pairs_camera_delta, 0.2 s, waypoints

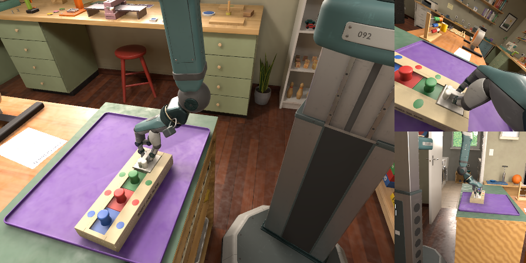R -142 67 701, -14 87 47, -88 -33 34, 2, tips 15 35 124, 16 57 126, 7 45 63. Base. Camera 568, -2 -76 -64

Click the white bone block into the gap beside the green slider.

position x=+0 y=+8 z=+8 rotation rx=+0.0 ry=-0.7 rz=+0.7 grip=-1 thumb thumb_x=+7 thumb_y=+46 thumb_z=-28 index index_x=+11 index_y=-44 index_z=-32 middle middle_x=+0 middle_y=+0 middle_z=+0 | base forward=+0 left=+0 turn_left=+0.0
